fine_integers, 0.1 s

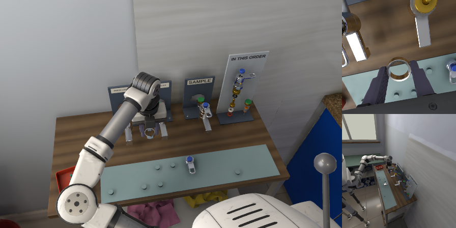R 692 10 122, 0 -1 -100, -16 -99 1, 37. Base. Camera 115 164 924, 60 -24 -76, -34 -94 3
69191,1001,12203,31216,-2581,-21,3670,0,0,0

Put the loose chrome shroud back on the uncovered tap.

73136,-2654,14303,31219,-2583,42,0,-6,0,0
